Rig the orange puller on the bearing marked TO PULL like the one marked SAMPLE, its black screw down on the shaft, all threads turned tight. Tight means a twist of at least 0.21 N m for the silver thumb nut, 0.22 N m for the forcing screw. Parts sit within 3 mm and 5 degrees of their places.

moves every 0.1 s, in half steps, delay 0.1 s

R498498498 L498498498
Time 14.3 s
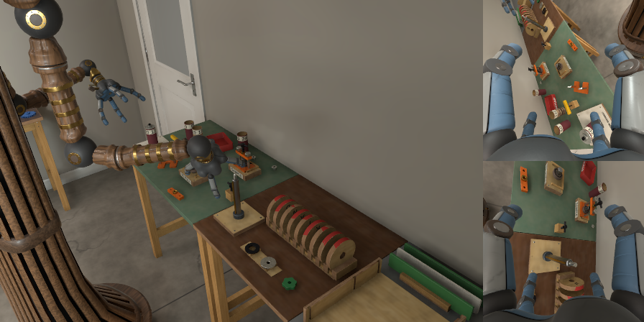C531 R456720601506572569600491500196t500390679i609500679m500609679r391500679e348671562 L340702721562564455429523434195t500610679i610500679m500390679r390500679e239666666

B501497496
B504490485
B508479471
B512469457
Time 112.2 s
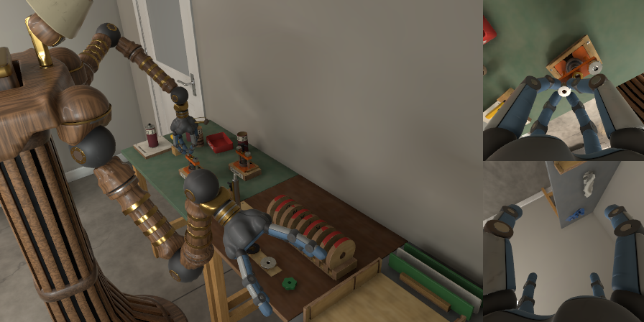C531 R513679416566557452555419479196t500390679i609500679m500609679r391500679e439733485 L414752702500600500568500427023t500523678i520500678m500480678r478500678e338615729

L498510498e493532507
L498498498e504500499
L500490498e513484494
Le510492497
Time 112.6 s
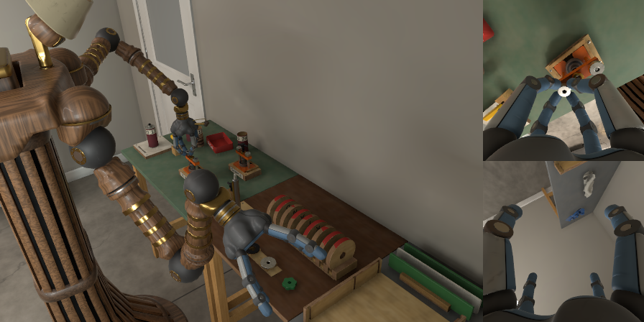C531 R513679416566557452555419479196t500390679i609500679m500609679r391500679e440733484 L414752702500600500568500427023t500523678i520500678m499480678r478500679e337617729

hold
hold
hold
hold
L498496500e496510502
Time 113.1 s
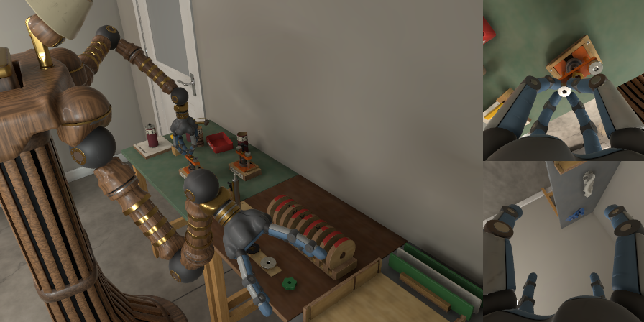C531 R513679416566557452555419479196t500390679i609500679m500609679r391500679e440733484 L414752702500600500568500427023t500523678i520500678m499480679r478500679e337616729

L498492500e487520506
Li490502495e487522506
Le491524505
L498504498
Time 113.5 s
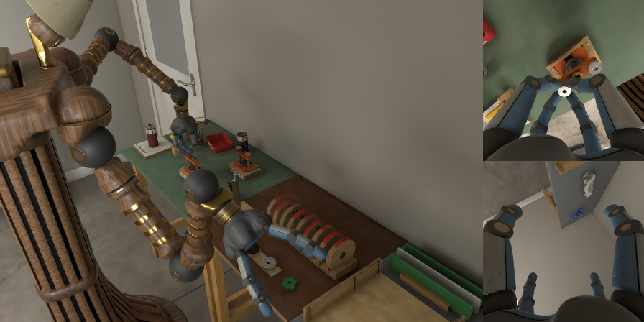C531 R513679416566557452555419479196t500390679i609500679m500609679r391500679e440733484 L414751702500600500568500427023t500523678i520500678m499480678r478500679e334619730

L498510498
L498510498
L498498498
hold
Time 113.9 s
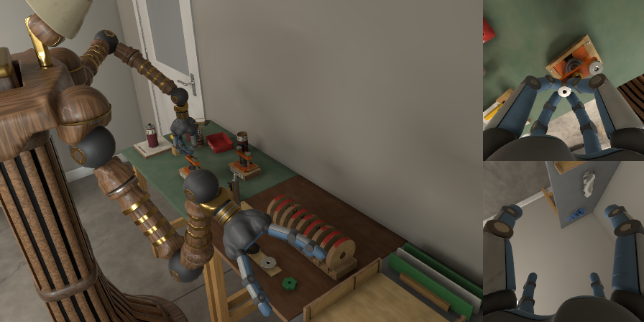C531 R513679416566557452555419479196t500390679i609500679m500609679r391500679e439733485 L414752702500600500568500427023t500523678i520501678m500480678r478500679e333622731

hold
hold
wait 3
L498494500
L498490500
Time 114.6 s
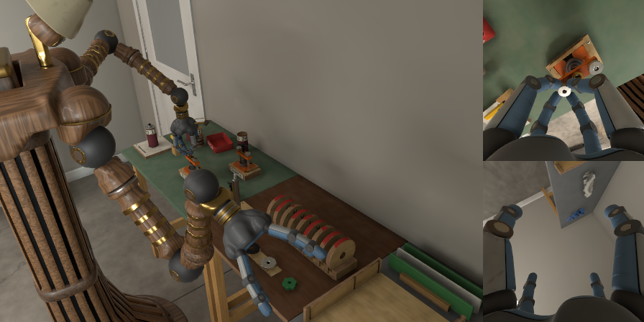C531 R513679416566557452555419479196t500390679i609500679m500609679r391500679e439733485 L414752702500600500568500427023t500523678i520501678m500480678r478500679e333621731

hold
hold
L498502500
L498504500
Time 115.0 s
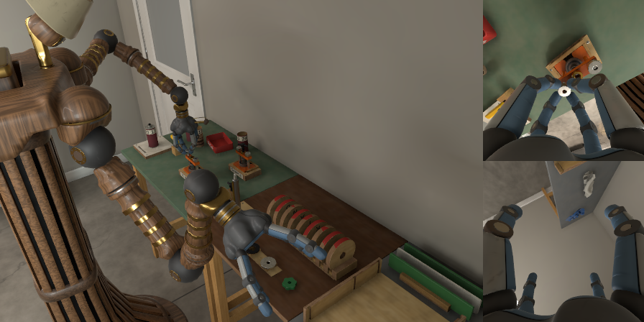C531 R513679415566557452555419479196t500390679i609500679m500609679r391500679e439733484 L414751702500600500568500427023t500523678i520501678m500480678r478500679e333621730

L498506498
L498508498
L498508498i490500495r512501494
L498506498
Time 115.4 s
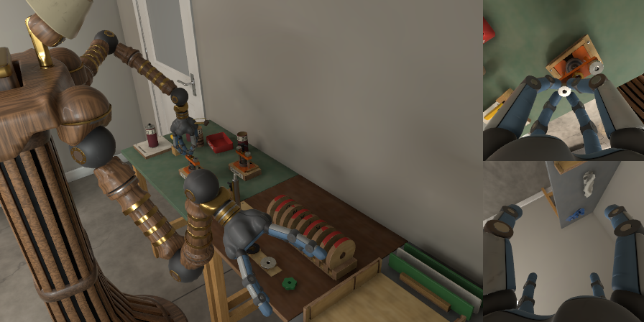C531 R513679416566557452555419479196t500390679i609500679m500609679r391500679e439733485 L414753702500600500568500427023t500523678i520501678m500480678r478500679e333622731

L498506498
L500506498
L498498498
L498498498
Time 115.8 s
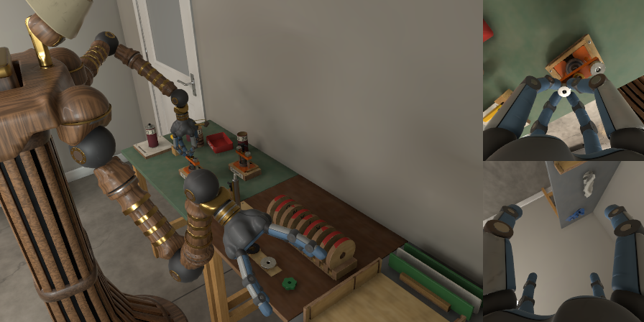C531 R513679416566557452555419479196t500390679i609500679m500609679r391500679e439733485 L414754702500600500568500427023t500523678i521500678m500480678r478501678e333623731

hold
hold
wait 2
L500498498500506500500
L500498498500540500500
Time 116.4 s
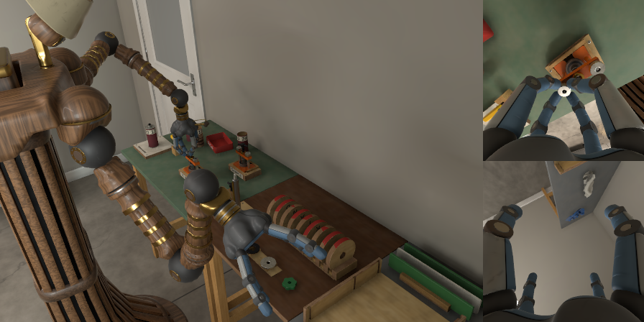C531 R513679416566557452555419479196t500390679i609500679m500609679r391500679e439733485 L414754702500600500567500426023t500523678i521500678m500480678r478501678e333623731

L502498498500574500500e514494498
L502498498500590500500t499493497i490502495r511499494
L502500498500592500500e512492498
L500498498500592500500
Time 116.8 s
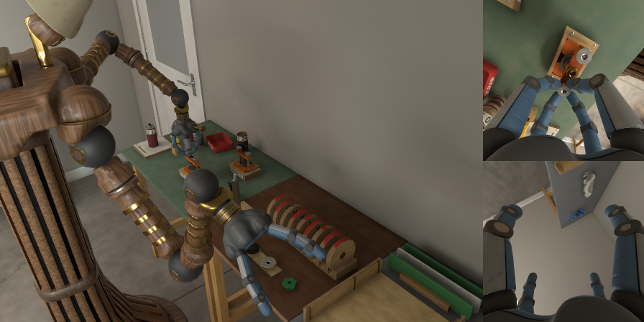C531 R513679416566557452555419479196t500390679i609500679m500609679r391500679e439733485 L414754702500600500510500400023t500523678i520500678m499480678r478501678e335622730

L499498496500594500500e516490496
L499498496500592500500
L499498496500592500500e510494499
L499498496500592500500
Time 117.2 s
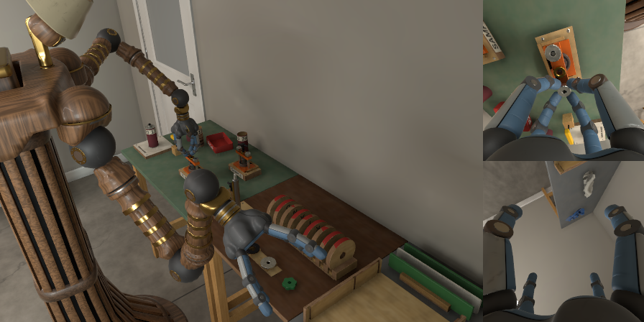C531 R513679416566557452555419479196t500390679i609500679m500609679r391500679e439733484 L414754702500600500449500414023t500523678i520500678m499480679r478501678e336620730

L499498496500592500500e510498499
L499498496498592500500t499493496i491503495m502511494r512498494e512494496
L499498496498592500500
L499498496500592500500e508496499
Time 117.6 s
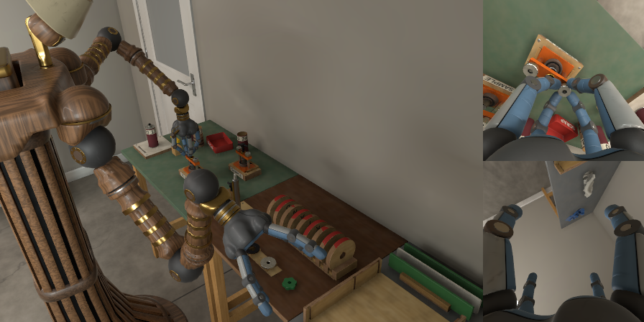C531 R513679416566557452555419479196t500390679i609500679m500609679r391500679e440733484 L414754701500600500403500477023t500523678i520501678m499481678r478501678e338618729

L499498496500592500500e516490496
L498498496500592500500
L498498496500592500500e506498499
L498498496500592500500e508496499
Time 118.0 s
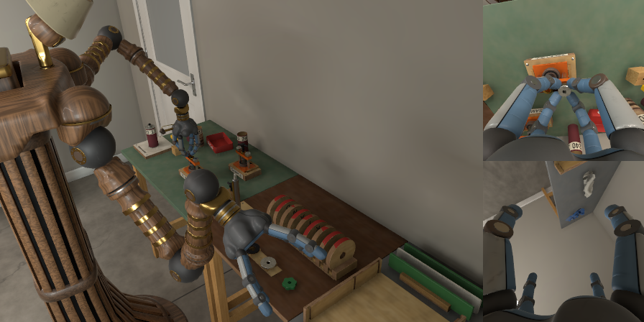C531 R513679416566557452555419479196t500390679i609500679m500609679r391500679e440733484 L414754701500600500408500538023t500523678i520501678m500481678r478501678e339617729

L498498498500592500500
L498498498500592500500e510494497
L498498498500592500500
L498498498500592500500e506496499
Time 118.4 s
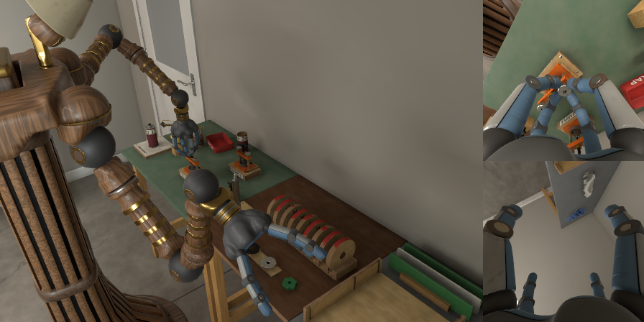C531 R513679416566557452555419479196t500390679i609500679m500609679r391500679e439733484 L414754701500600500455499589023t500523678i521501678m500481678r478501678e340615728

L498498498500592500500
L498498498500592500500e504496499
L498496500498592500500e506494497
L498498500500592500500t499491496i490500495m500510495r511499495
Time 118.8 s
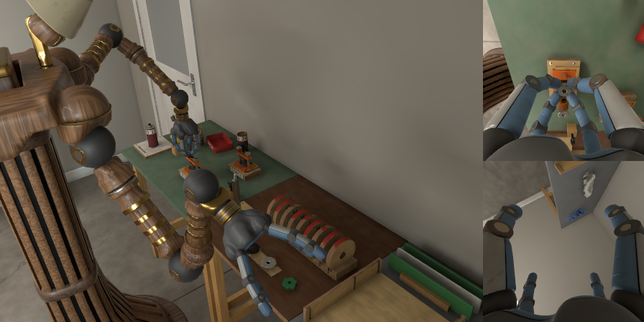C531 R513679416566557452555419479196t500390679i609500679m500609679r391500679e439733485 L413754701499600500533500594023t500523678i521501678m501481678r479501678e341614728

L498498500500590498500
L498496500500588500500e485524508
L498498500500588500500
L498498500500590500500
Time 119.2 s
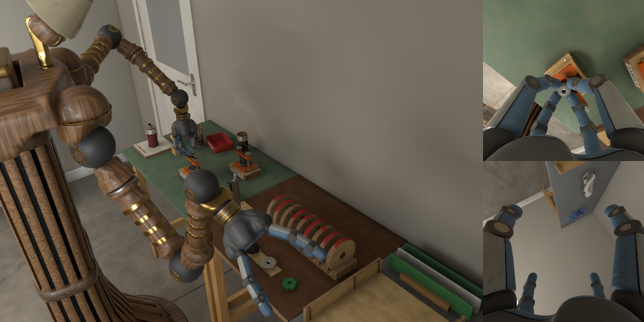C531 R513679416566557452555419479196t500390679i609500679m500609679r391500679e439733484 L413754701499600500581500558023t500523678i521501678m500480678r479501678e339616729

L500498500500586500500e506498499
L500498498500554500500
hold
hold
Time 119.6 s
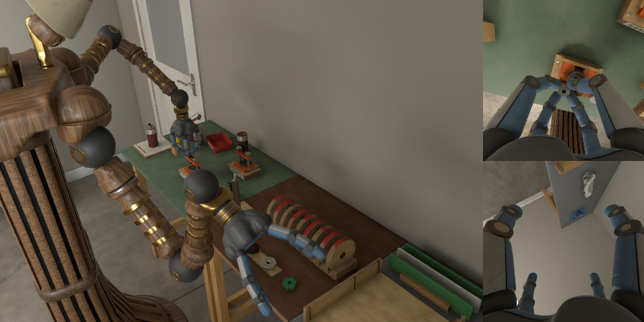C531 R513679416566557452555419479196t500390679i609500679m500609679r391500679e439733485 L413754701499600500599500512023t500522678i521500678m500480679r479500678e339616729

hold
L498496498t500496498i495501497m500506497r505500497e494510503
L498494498500494500500t500499500i499500500m500501500r501500500e481524509
L500492498500460500500t500501500i501500500m500499500r499500500e458564516
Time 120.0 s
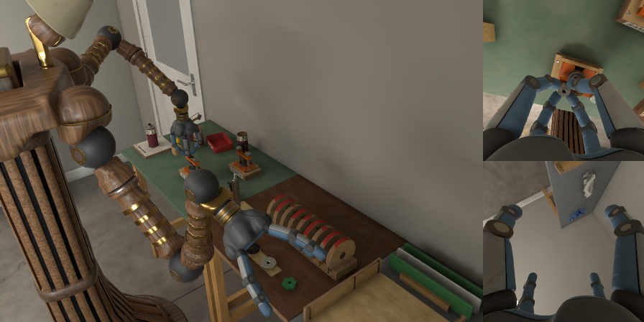C531 R513679416566557452555419479196t500390679i609500679m500609679r391500679e440733484 L413754701500600500599500513023t500523678i522500679m501480679r478500678e338617729

L500492498500424498500t500502500i501500500m500499500r498500500e440596518
L498494500500410498500i501500499m499499499r498500500e453576512
L498496502500408500500r498500500
L500500500500408500500
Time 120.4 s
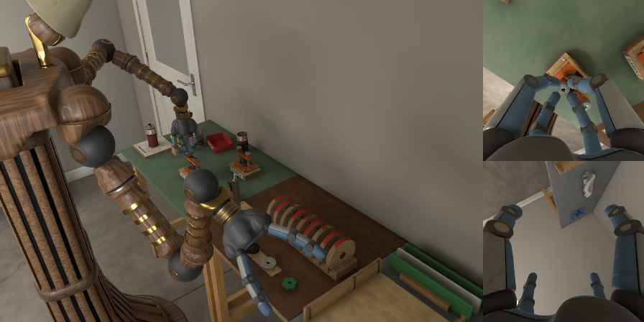C531 R513679416566557452555419479196t500390679i609500679m500609679r391500679e439732485 L414753701500600500571500570028t500525678i524501678m501477679r476500679e327633732

L500500498502408500500t500499500e496520501
L498500498500408500500
L498498498500408500500e496520501
L498498498500408500500
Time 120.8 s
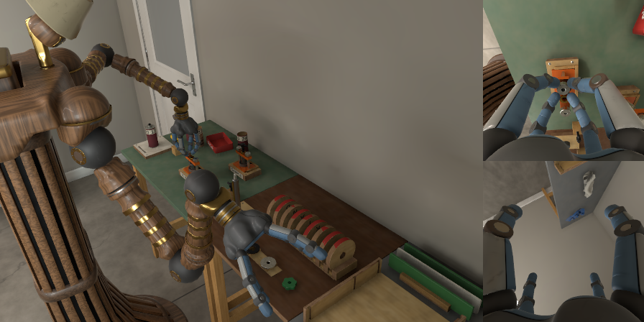C531 R513679416566557452555419479196t500390679i609500679m500609679r391500679e440733484 L414753701500600500508500600028t500524678i524501678m500477679r476500679e324638733

L498500500500408500500e498520500
L498500500500408500500
L498498498500408500500
L498498498500408500500t500501500i502500500m500497500r499500500e496526499
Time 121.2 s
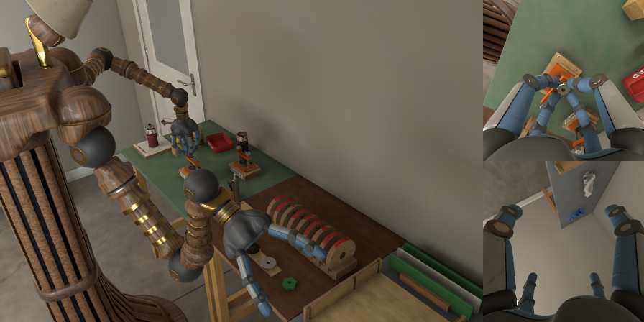C531 R513679416566557452555419479196t500390679i609500679m500609679r391500679e439733485 L414753701500600500440500580027t500524678i524500678m500477679r476500679e322643733

Re500500502 L498500498500408500500t500502500r498500500
L498500500500406500500e498526498
L498500498500404500500
L498496500500404500500e494520499
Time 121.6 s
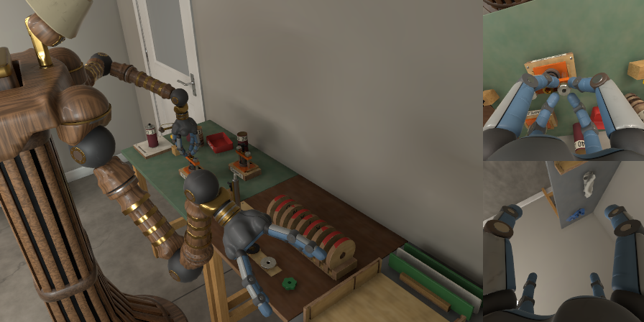C531 R513679416566557452555419479196t500390679i609500679m500609679r391500679e439733485 L414753701500600500404500529032t500526678i526500678m500474679r474500678e320647732

L498500498500404500500
L500498500500404500500
L500498500500404500500e494530497
L498500498500404500500
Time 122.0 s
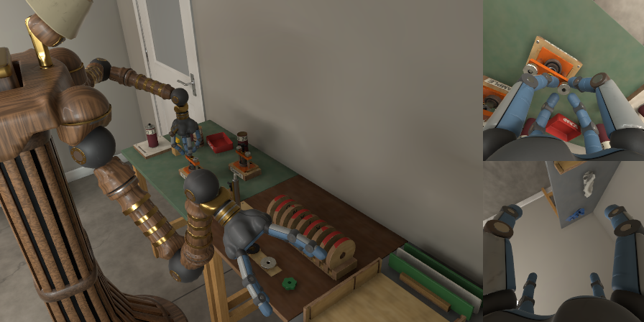C531 R513679416566557452555419479196t500390679i609500679m500609679r391500679e440733484 L414753701500600500410500456032t500526678i526501678m500474679r474500679e318653732

L498500498502404500500
L498500498502404500500e493534495
L498498500500406500500
L498498500500406500500e493536493
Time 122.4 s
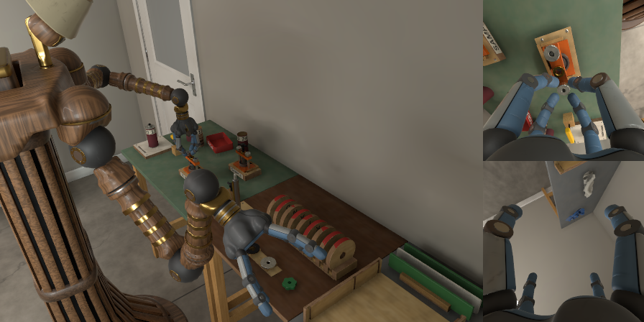C531 R513679416566557452555419479196t500390679i609500679m500609679r391500679e439733485 L414753701500600500464500407032t500526678i526501678m500474679r474500679e316661731

L498500498500404500500e495534493
L498500498502404500500
L498502498502404500500e494544489
L498502498500406498500e494538489
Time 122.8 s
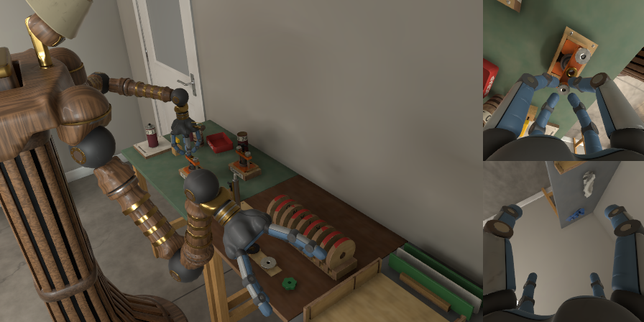C531 R513679416566557452555419479196t500390679i609500679m500609679r391500679e439733485 L414753701499600500545500411032t500526678i526501678m500474679r474500679e314672728

L498500500500438500500
L498500498500478500500
hold
hold
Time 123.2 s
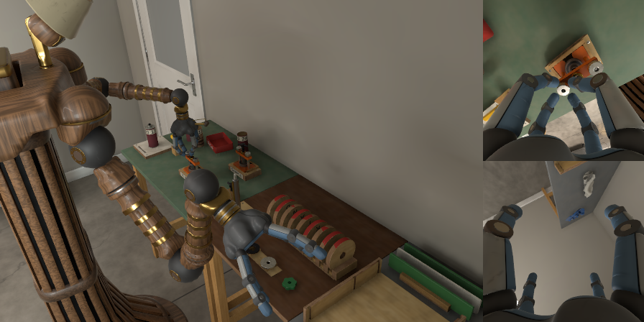C531 R513679416566557452555419479196t500390679i609500679m500609679r391500679e439733485 L414753701500600500568500427032t500526678i526501678m500474679r474500679e313675727

L498498500502500500500t500499500i499499500m500501500r501500500
Lt500496500i496499500m500505500r504500500
L498500500500502500500
L500500500500506500500t500496500i496500500m500505500r505500500
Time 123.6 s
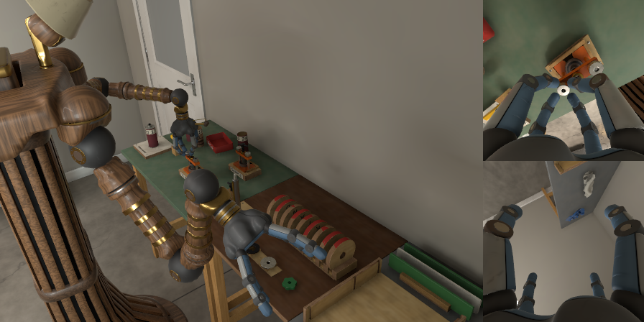C531 R513679416566557452555419479196t500390679i609500679m500609679r391500679e439733485 L414753701500600500568500426026t500523679i523500679m500477679r476500679e313674727

L500498500500508500500t500498499i497500498m500503498r503500498
L498498498500518500500t500496498i493500497m500508496r507500496
L498500498500548500500t500493496i490500494m500512493r511500493
L498498500500580500500t500496498i494500497m501508496r507500497e509466511
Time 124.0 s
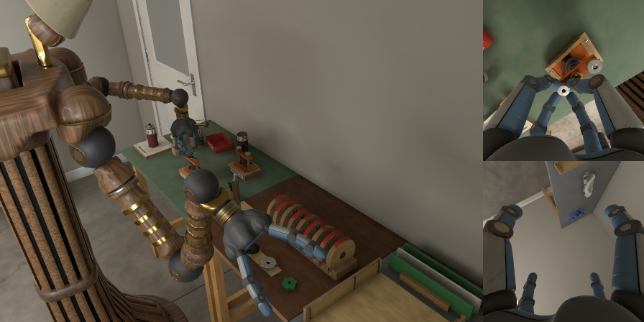C531 R513679416566557452555419479196t500390679i609500679m500609679r391500679e439733485 L414753701500600500558500418024t500522678i521500678m500478679r478500678e313674727

L498498500500592500500t500496498i494501497m501508496r507499497
L498498498500594500500t500495497i493500496m501509495r509499496e511460511
L498498498500596500500t500494497i492500496m501510495r510499495
L498498500500596500500e513462508
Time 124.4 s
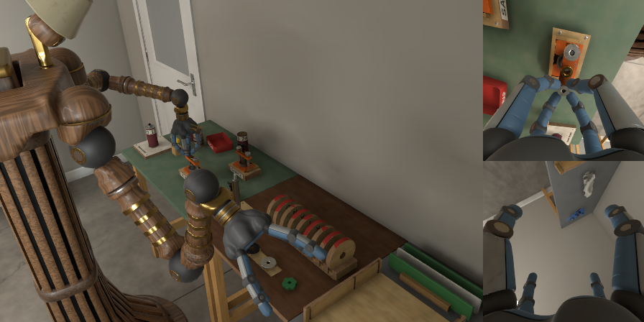C531 R513679416566557452555419479196t500390679i609500679m500609679r391500679e440733485 L414754701500600501491501400023t500521678i521500677m500479678r478500678e315666730

L498496500500594500500
L498496500500594500500e515466506
L498498500500596500500
L498498500500596500500e517468504
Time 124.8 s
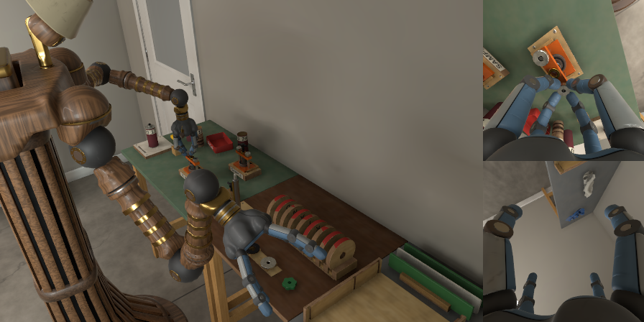C531 R513679416566557452555419479196t500390679i609500679m500609679r391500679e439733485 L414754701500600501426501433023t500521678i521500677m500479678r478500678e317658731

L498496500500594502500
L498498500500594502500e521470503
L500498500500594500500
L498498498500594500500e516472502
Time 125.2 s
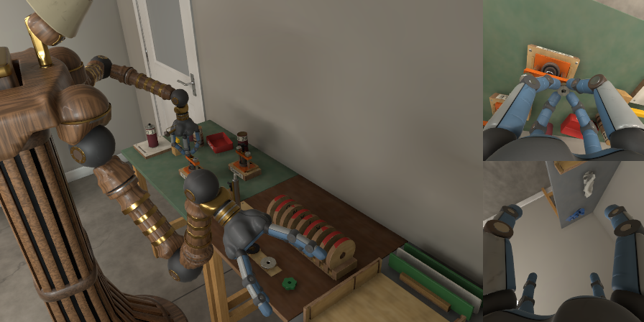C531 R513679416566557452555419479196t500390679i609500679m500609679r391500679e439733485 L414754701500600501400500500023t500522678i521500677m500479678r479500678e320651732

Re506502499 L498498500500596500500
L498498500500596500500e516470502
L498496498500594500500
L498498500500594500500
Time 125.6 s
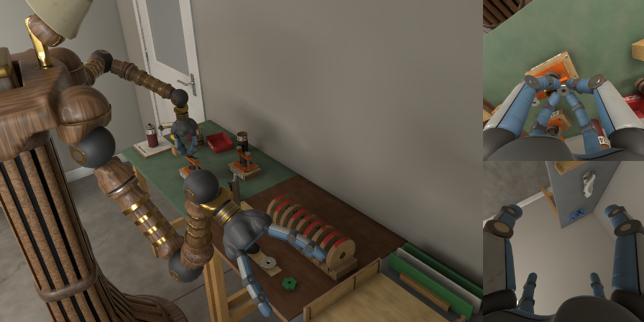C531 R513679416566557452555419479196t500390679i609500679m500609679r391500679e439733485 L414754701500600501432500573023t500521678i521500677m500479678r479500678e323643733

L498498500500596500500e514476500
L498498498500596500500
L500498498500594500500
L500498500500594500500e516476500
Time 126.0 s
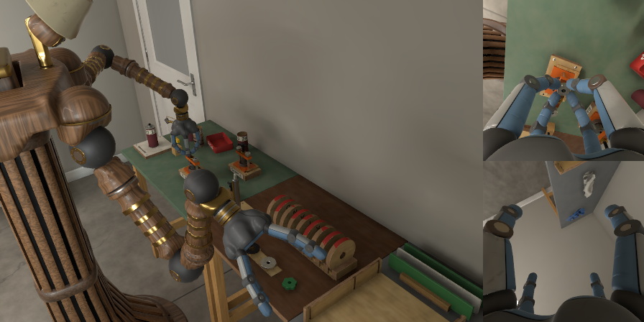C531 R513679416566557452555419479196t500390679i609500679m500609679r391500679e440733485 L414754701500600500490500599023t500521678i521500677m500479678r479500678e324639733

Re498500502 L498498500500596500500
L498498498500596500500
L498496498500594500500e512480498
L498498498500594500500
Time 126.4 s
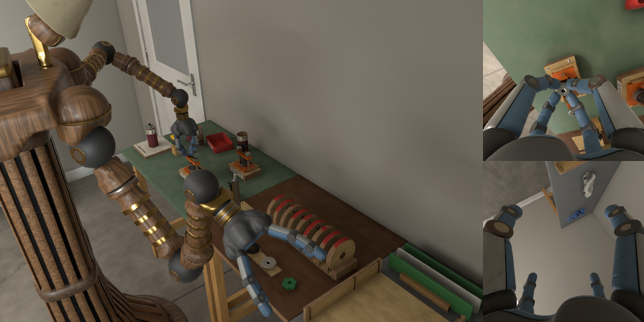C531 R513679416566557452555419479196t500390679i609500679m500609679r391500679e439733485 L414754701500600500566500575023t500521678i521500677m500479678r479500678e328633732

L498498498500594500500
L498498498500596500500e514484498
L498498498500578500500
L500498498500538500500
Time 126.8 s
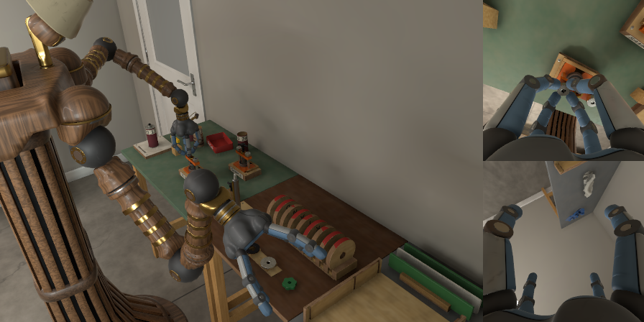C531 R513679416566557452555419479196t500390679i609500679m500609679r391500679e439733485 L414754701500600500598500521023t500521678i521500677m500479678r479500678e329630732

hold
hold
L498496500t500495497i493500497m500508496r507500497
L498494500500492500500t500498499i497500499m500503499r503500499
L498494498500460500500t500501500i501500500m500499500r499500500
